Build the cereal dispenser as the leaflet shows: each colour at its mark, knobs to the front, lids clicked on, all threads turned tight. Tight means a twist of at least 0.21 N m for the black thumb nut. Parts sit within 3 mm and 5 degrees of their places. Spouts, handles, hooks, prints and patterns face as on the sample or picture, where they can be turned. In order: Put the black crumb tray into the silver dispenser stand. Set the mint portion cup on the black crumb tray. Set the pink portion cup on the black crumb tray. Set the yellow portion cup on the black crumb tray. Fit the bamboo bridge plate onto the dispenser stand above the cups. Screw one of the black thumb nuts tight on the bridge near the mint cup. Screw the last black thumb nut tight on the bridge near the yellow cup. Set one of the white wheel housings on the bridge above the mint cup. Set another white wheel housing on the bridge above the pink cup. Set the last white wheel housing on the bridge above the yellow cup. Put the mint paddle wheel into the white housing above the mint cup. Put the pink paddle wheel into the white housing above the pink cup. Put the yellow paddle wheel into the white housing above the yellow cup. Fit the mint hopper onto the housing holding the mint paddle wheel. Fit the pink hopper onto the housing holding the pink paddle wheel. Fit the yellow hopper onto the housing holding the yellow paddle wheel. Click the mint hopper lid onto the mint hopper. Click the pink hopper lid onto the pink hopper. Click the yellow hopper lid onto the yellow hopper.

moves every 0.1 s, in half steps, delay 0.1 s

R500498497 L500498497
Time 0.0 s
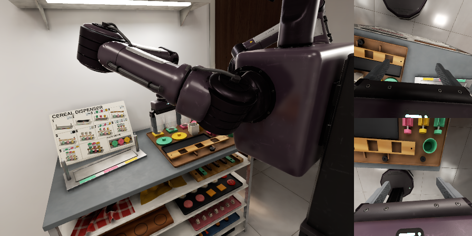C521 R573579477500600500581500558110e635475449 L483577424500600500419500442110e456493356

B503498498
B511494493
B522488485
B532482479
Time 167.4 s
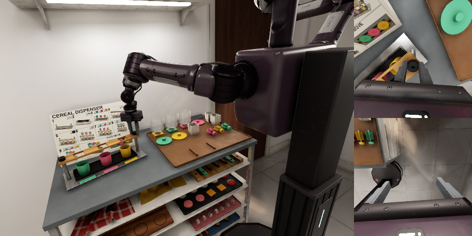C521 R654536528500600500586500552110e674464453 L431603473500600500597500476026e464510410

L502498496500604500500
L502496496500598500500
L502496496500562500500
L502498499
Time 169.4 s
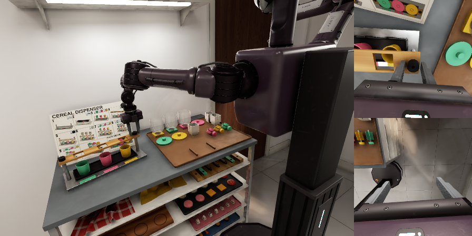C521 R654536528500600500586500552110e674464453 L431604473500600500576500565036e463516408

L503498498500398500500e502502506
L502500496500398500500
L502498499500398500500e503498508
L500500497500398500500
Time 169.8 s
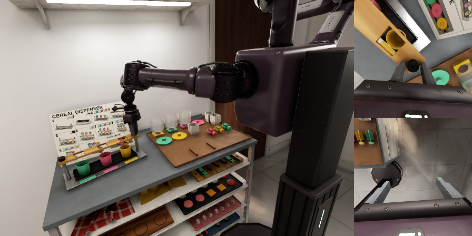C521 R654536528500600500586500552110e674464453 L431604473500600500509500600036e463517408

L502496499500398500500e503498508
L502498496500398500500
L502496499500398500500e503498508
L502500496499398498500
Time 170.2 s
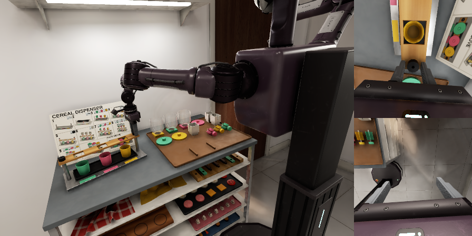C521 R654536528500600500586500552110e674464453 L431604473500600500437500578036e463516408

L502498499500398500500e504500512
L502500499500398500500
L502498499500398500500e503498508
L502500496500398500500
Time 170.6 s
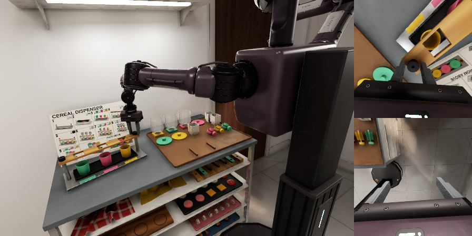C521 R654536528500600500586500552110e674464453 L431604473500600500401500511036e463517408

L502496499500398500500e503498508
L502500496500398500500
L502498499500398500500e503500508
L502500496500398500464
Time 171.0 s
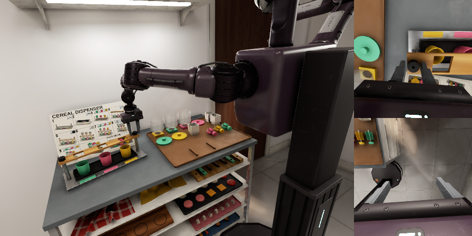C521 R654536528500600500586500552110e674464453 L431604473500600500421500438036e463516408

L502496499500398500500e501508504
L502500496500404500500
L500498497500442500500
L500500497500480500500
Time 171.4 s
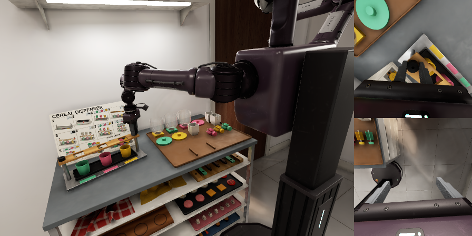C521 R654536528500600500586500552110e674464453 L431604473500600500481500402026e462518408

hold
hold
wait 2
L500500497500544500500
L500500497500588500500e505484511
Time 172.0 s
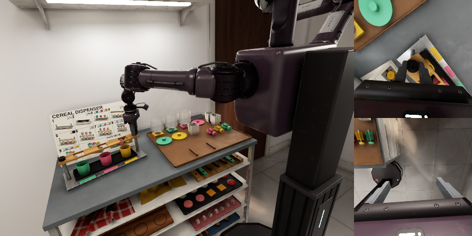C521 R654536528500600500586500552110e674464453 L431604473500600500485500401026e462518408

L500500497500604500500
L500500497500604500500
L500500497500604500500
L502500499500606500500
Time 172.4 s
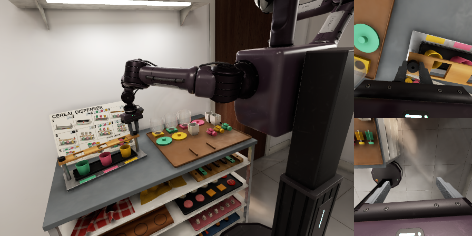C521 R654536528500600500586500552110e674464454 L431604473500600500423500436026e463515409

L502500499500606500500e508482514
L502500499500604500500
L502498499500604500500
L503498498500606500500
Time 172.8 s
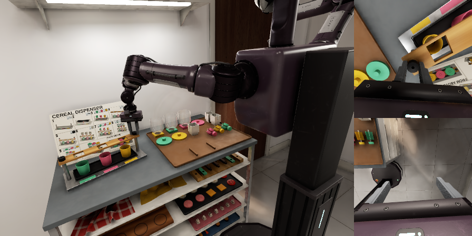C521 R654536528500600500586500552110e674464454 L431604473500600500401500510026e464511410

L503498498500604500500e502502506
L503498498500604500500
L503498498500604500500e500510507
L503498498500606500500
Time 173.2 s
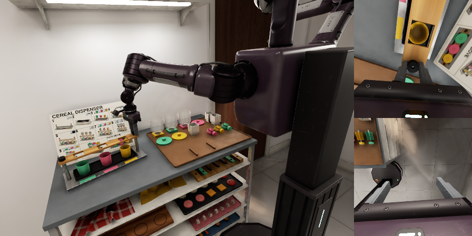C521 R654536528500600500586500552110e674464453 L431604473500600500438500578026e464510410

L503498498500606500500e502504506
L503498498500604500500
L503498498500604500500e502504506
L505498496500604500500
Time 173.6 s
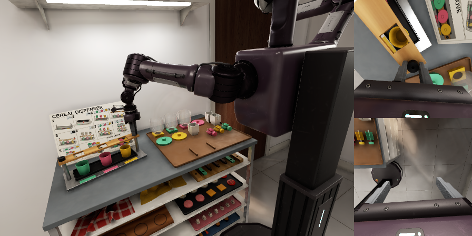C521 R654536528500600500586500552110e674464453 L431604473500600500513500599026e464510410

L505498496500604500500e501506504
L505498496500606500500
L504498495500606500500e500508503
L504498495500604500500
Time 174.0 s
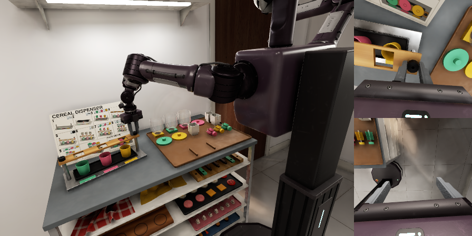C521 R654536528500600500586500552110e674464453 L431604473500600500580500560026e464510410

L504498495500604500500e502502506
L504498495500604500500
L502498496500604500500e502502506
L502498496500604500510
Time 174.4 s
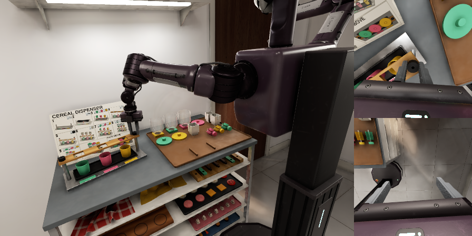C521 R654536528500600500586500552110e674464453 L431604473500600500599500485026e464510410

L502498496500604500500e504496509
L502498496500598500500
L502498496500562500500
hold
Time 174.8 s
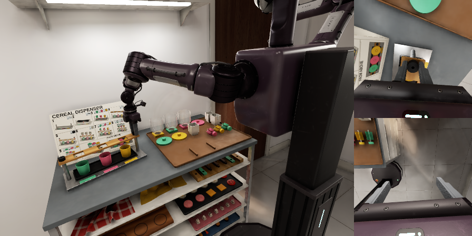C521 R654536528500600500586500552110e674464453 L431604473500600500561500420026e465509410

hold
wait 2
L500498497500500500500
hold
hold
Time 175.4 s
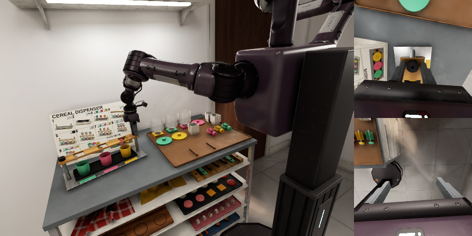C521 R654536528500600500586500552110e674464453 L431604473500600500553500415036e465508410

hold
L502498499500458500500
L502498499500414500500
L500500497500400500500
L500500497500400500500
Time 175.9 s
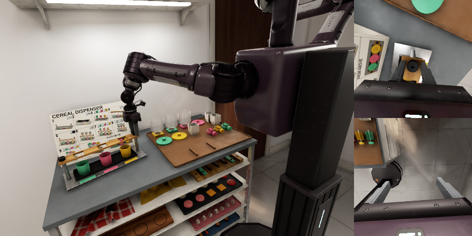C521 R654536528500600500586500552110e674464453 L431604473500600500577500436036e464510410

L500498497500400500500
L503498498500400500500
L503500498500400500500
L500498497500398500500
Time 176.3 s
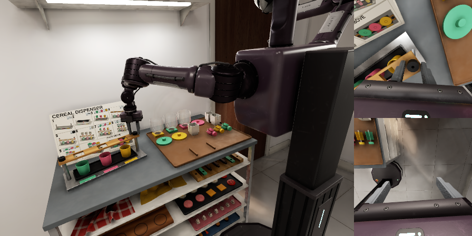C521 R654536528500600500586500552110e674464453 L431604473500600500600500506036e463514409

L500498497500398500500
L502498499500400500500e502504506
L502500499500400500500e503498508
L502498499500400500500e504492509
